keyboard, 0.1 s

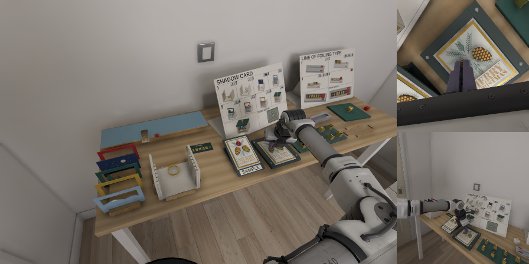R 330 583 553, 6 93 36, 99 0 -17, 3. Camera 627, 0 67 74, 100 0 0

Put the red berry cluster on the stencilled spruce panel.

> a10 r16 s2 q2 z33
